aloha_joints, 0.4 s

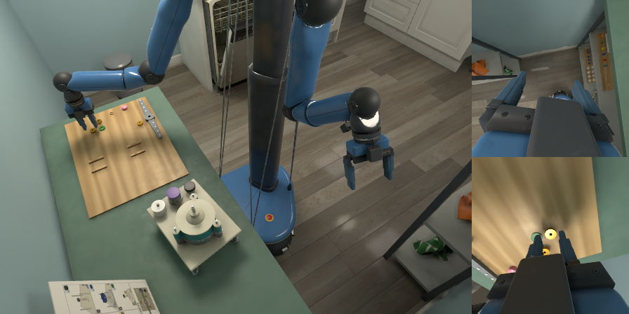R joints 49 22 76 0 -98 -98, 398 -587 51, 0 0 -100, 74 -67 0, 34. L joints 58 -9 145 0 -109 -18, 254 497 237, 24 40 -88, 66 -73 -15, 94. Torso joints 809. Base. Camera 838 447 930, -52 -35 -78, -52 86 -4
[1.014, -0.153, 2.538, -0.003, -1.898, -0.316, 1.00, 0.864, 0.382, 1.319, 0.002, -1.702, -1.703, 0.36, 0.809, 0.000, 0.000, 0.000]

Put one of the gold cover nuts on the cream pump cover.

[1.014, -0.153, 2.538, -0.003, -1.898, -0.316, 1.00, 0.866, 0.383, 1.311, 0.003, -1.696, -1.491, 0.36, 0.809, 0.000, 0.000, 0.000]
